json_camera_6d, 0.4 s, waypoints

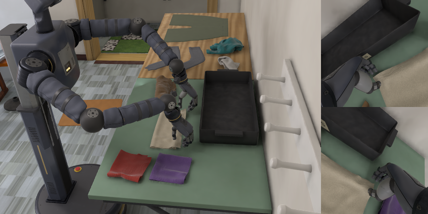R 86 143 1540, -23 72 66, 96 29 2, 29, tips 15 25 124, 21 69 125, 4 69 125, -13 70 122, -27 71 110. L 124 3 1746, -26 84 48, -96 -29 -2, 29, tips 15 -25 124, 21 -69 125, 4 -69 125, -13 -70 122, -28 -71 109. Base. Camera 1019, -6 -83 -55
{"right": {"position": [0.086, 0.143, 1.540], "rotation": [0.170, -0.633, 0.755, 0.958, 0.286, 0.024], "gripper": 0.029, "thumb": [0.015, 0.025, 0.124], "index": [0.021, 0.069, 0.125], "middle": [0.004, 0.069, 0.125], "ring": [-0.013, 0.070, 0.122], "little": [-0.027, 0.071, 0.110]}, "left": {"position": [0.124, 0.003, 1.746], "rotation": [-0.120, 0.469, -0.875, -0.958, -0.287, -0.022], "gripper": 0.029, "thumb": [0.015, -0.025, 0.124], "index": [0.021, -0.069, 0.125], "middle": [0.004, -0.069, 0.125], "ring": [-0.013, -0.070, 0.122], "little": [-0.028, -0.071, 0.109]}, "base": [0.000, 0.000, 0.000]}

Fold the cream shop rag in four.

{"right": {"position": [0.094, 0.129, 1.529], "rotation": [0.170, -0.630, 0.758, 0.960, 0.278, 0.016], "gripper": 0.032, "thumb": [0.015, 0.024, 0.124], "index": [0.021, 0.070, 0.125], "middle": [0.004, 0.070, 0.125], "ring": [-0.013, 0.071, 0.122], "little": [-0.028, 0.073, 0.109]}, "left": {"position": [0.133, -0.012, 1.735], "rotation": [-0.122, 0.465, -0.877, -0.961, -0.276, -0.012], "gripper": 0.032, "thumb": [0.015, -0.024, 0.125], "index": [0.021, -0.069, 0.125], "middle": [0.004, -0.070, 0.125], "ring": [-0.012, -0.071, 0.122], "little": [-0.028, -0.073, 0.109]}, "base": [0.000, 0.000, 0.000]}
